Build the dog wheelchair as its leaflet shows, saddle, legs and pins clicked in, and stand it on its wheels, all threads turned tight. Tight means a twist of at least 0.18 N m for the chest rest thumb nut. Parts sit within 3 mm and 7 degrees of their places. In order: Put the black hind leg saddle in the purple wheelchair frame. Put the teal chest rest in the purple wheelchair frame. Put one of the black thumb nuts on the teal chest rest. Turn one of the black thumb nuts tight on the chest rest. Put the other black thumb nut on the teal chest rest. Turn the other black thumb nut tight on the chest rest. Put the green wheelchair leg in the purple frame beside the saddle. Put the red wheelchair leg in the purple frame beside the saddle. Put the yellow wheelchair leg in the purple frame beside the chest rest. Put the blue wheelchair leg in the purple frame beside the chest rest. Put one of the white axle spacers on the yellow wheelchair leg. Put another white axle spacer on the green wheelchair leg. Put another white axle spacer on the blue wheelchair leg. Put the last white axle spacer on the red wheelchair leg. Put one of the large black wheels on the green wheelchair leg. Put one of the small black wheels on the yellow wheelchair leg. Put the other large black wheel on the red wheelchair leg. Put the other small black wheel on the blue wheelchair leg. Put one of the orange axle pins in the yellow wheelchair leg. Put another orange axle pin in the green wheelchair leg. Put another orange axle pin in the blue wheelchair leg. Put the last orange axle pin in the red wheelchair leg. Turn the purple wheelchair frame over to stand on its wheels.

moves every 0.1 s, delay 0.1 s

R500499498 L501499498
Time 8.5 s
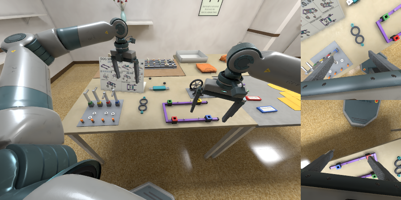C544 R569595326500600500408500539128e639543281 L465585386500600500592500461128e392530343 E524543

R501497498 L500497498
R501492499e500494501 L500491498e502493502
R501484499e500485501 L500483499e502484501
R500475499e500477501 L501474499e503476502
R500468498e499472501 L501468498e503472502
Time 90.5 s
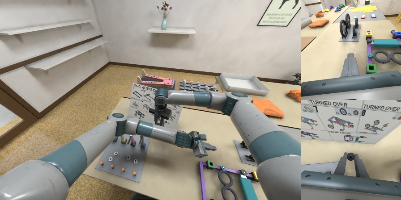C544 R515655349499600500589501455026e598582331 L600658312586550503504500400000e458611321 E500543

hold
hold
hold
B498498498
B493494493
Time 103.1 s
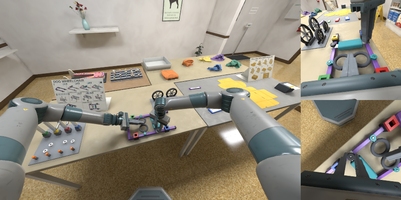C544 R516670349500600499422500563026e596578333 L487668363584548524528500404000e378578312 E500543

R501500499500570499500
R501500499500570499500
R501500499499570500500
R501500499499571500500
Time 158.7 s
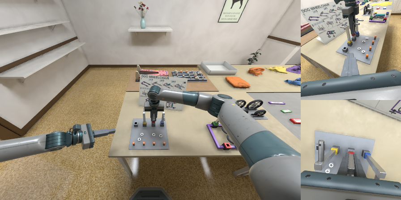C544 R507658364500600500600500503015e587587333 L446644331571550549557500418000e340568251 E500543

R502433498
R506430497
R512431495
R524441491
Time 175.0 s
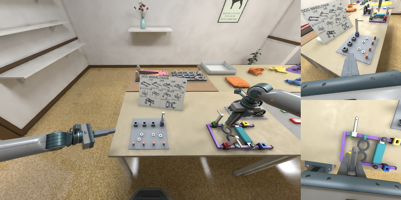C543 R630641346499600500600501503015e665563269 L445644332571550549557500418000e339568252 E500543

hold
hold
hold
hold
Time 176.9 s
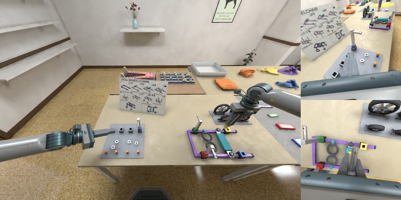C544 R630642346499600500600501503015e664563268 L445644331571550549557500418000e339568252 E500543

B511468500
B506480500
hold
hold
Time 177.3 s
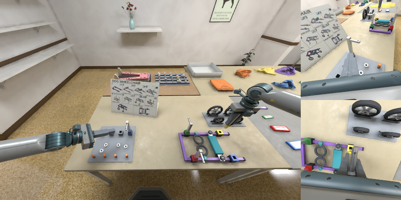C544 R629642345499600500600501503015e663563268 L444644331571551549557500418000e337568251 E500543

hold
hold
hold
hold
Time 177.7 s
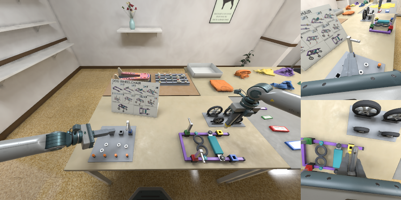C543 R630641346500600500600500503015e666563269 L445644332571550550557500418000e340568252 E500543

hold
hold
hold
hold
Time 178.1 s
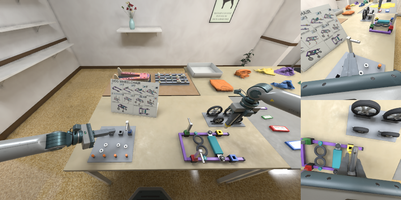C544 R630641346499600500600501503015e665563268 L445644332571550549557500418000e339568252 E500543

hold
hold
R498510500
R497520501500501499500
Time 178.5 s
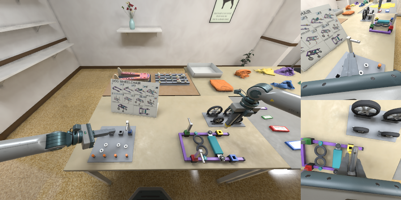C544 R630642346499600500600501503015e665564269 L445644332571550549557500418000e339568252 E500543

R497520501
hold
hold
R500499499501500500500
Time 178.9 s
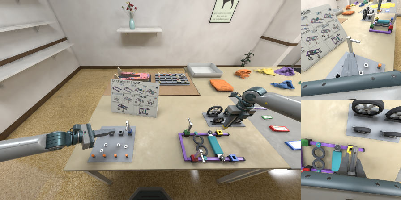C544 R629647346500600500600500502015e664565270 L445644332571550549557500418000e339568252 E500543

hold
hold
R499505500
R499513500
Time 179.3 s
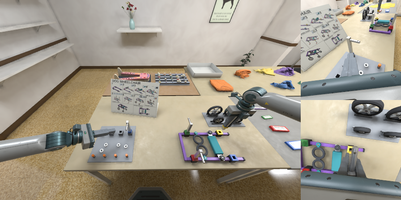C544 R629647347500600500600500502015e664565270 L445644332571550549557500418000e339568252 E500543

R499521500
R499525500
R499522500
R499517499
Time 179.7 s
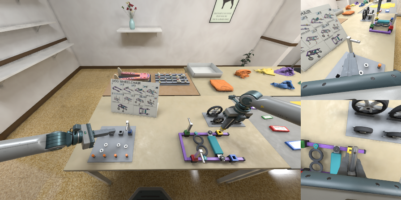C544 R629654347500600500600500502015e663567271 L445644332571550549557500418000e339568252 E500543

R499511499
R500507499
hold
hold
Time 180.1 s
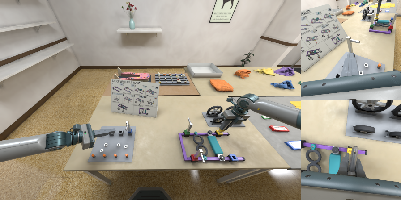C544 R629659347500600500600500502015e663569272 L445644332571550549557500418000e339568252 E500543

hold
hold
R500504499
R500510499
R499517499
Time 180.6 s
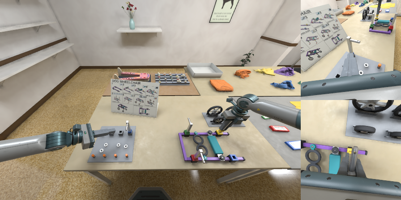C544 R629659347500600500600500502015e663569272 L445644332571550549557500418000e339568252 E500543

R499519499
R500517499
R500513499
hold
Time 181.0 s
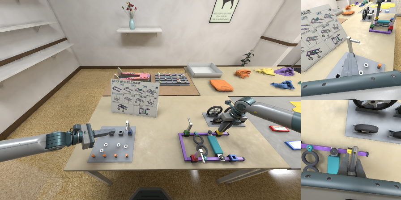C543 R629664347500600500600500502015e662572273 L445644332571550550557500418000e340568252 E500543

hold
hold
hold
hold
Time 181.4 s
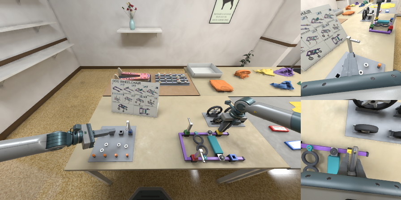C543 R629664348500600500600500502015e663572274 L445644332571550550557500418000e340569253 E500543

R500504499
R500497499
R500496499
R499495499
hold
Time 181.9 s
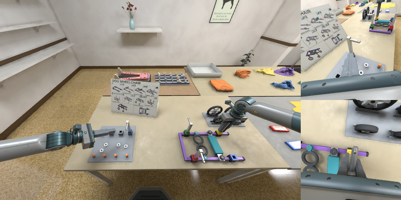C544 R629664347500600500600500502015e662571272 L445644332571550549557500418000e339568252 E500543

hold
hold
hold
hold
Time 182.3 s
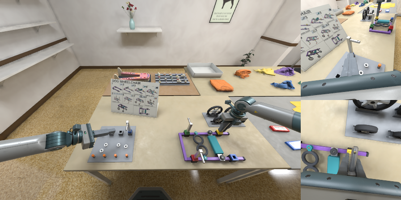C544 R629663347501600500600499502015e662571272 L445644332571550549557500418000e339568252 E500543

R500499499
R500501499500500501521
hold
hold
hold
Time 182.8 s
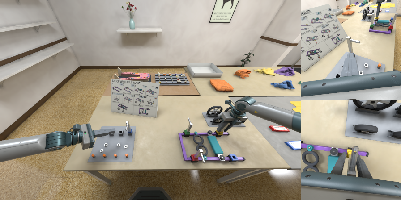C544 R629664347500600500600500502036e662571272 L445644332571550549557500418000e339568252 E500543

R500498499
R500489499
R500476499
R499458499
R499444498
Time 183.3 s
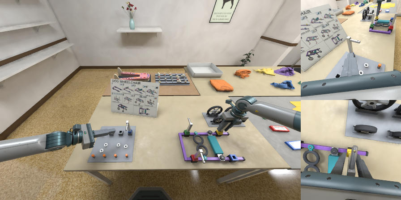C544 R629661347500600500600500502036e663570272 L445644332571550549557500418000e339568252 E500543

R498435499e504479496
R496435498
R487443499
R473454499499500500504
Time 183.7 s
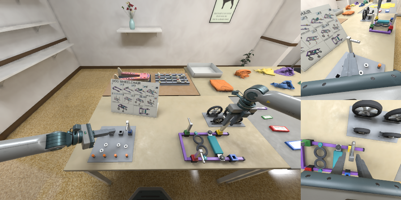C544 R628639347500600501600500502036e664563270 L445644332571550549557500418000e339568252 E500543

R455470500
R439482500
R428492499
R423496499e478507546
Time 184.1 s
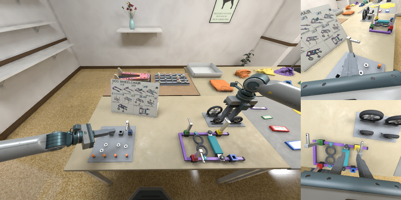C544 R613629347500600500600500502040e661563279 L445644332571550549557500418000e339568252 E500543

R421498499e474506550
R421498499
R420498499
R420498499
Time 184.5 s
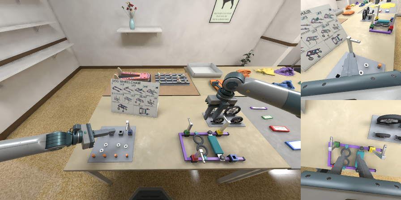C544 R590628346501600500600499502040e654564291 L445644332571550549557500418000e339568252 E500543

R420499500
R421499499
R421498499
R421498499e440506550
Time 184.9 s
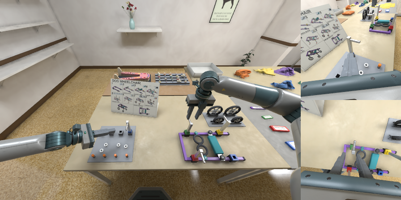C544 R563627346501600500600499502040e639568310 L445643331571550549557500418000e339568252 E500543

R421498499e437503547
R421498500501499501500
R421498499
R421499499
